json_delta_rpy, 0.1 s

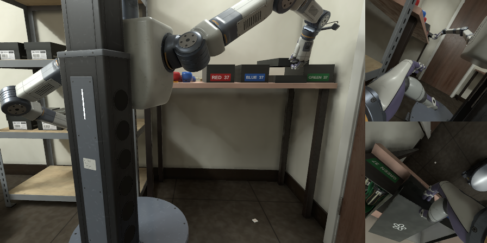R 639 -569 931, 85 41 -33, -32 -11 -94, 29, tips 15 25 124, 24 68 125, 6 71 125, -10 43 56, -22 41 51. L 195 277 595, -45 -86 -24, -79 51 -33, 96, tips 15 12 123, 21 -106 124, 4 -106 125, -13 -107 122, -28 -104 102. Base. Camera -588 -461 854, 90 37 -21, 38 -93 0

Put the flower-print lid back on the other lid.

{"right": {"position": {"x": 0.1, "y": 0.3, "z": -9.2}, "rotation": {"roll": -0.2, "pitch": 0.3, "yaw": 0.0}, "grip": 0.14}}
